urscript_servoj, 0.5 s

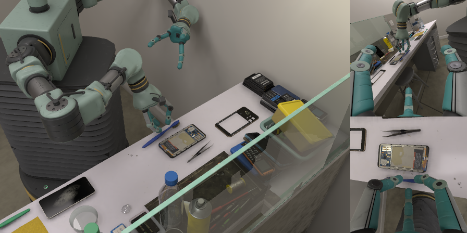R joints 107 55 -101 129 -140 106 21, 477 -276 53, 42 -13 -90, -87 -36 -35, 29, tips 0 -23 147, 19 11 147, -20 11 147. L joints 99 45 -118 94 -3 66 143, 475 56 121, -20 -98 -7, -98 19 8, 142, tips 0 82 147, 71 -41 147, -71 -41 147. Torso joints 149. Camera 597 -1095 905, -6 71 -70, 100 10 1
servoj([1.8748, 0.9650, -1.7567, 2.2560, -2.4374, 1.8451, 0.3710]) # right
rq_move(203) # right
set_thumb([0.000, -0.023, 0.147]) # right
set_index([0.019, 0.011, 0.147]) # right
set_middle([-0.020, 0.011, 0.147]) # right
servoj([1.7202, 0.7790, -2.0525, 1.6321, -0.0480, 1.1510, 2.4918]) # left
rq_move(0) # left
set_thumb([0.000, 0.082, 0.147]) # left
set_index([0.071, -0.041, 0.147]) # left
set_middle([-0.071, -0.041, 0.147]) # left
set_torso([0.149])

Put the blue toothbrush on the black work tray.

servoj([1.8277, 0.9438, -1.7993, 2.1908, -2.4129, 1.7898, 0.3678]) # right
rq_move(223) # right
set_thumb([0.000, -0.018, 0.147]) # right
set_index([0.015, 0.009, 0.147]) # right
set_middle([-0.015, 0.009, 0.147]) # right
servoj([1.7224, 0.7798, -2.0524, 1.6339, -0.0476, 1.1504, 2.4932]) # left
set_torso([0.148])
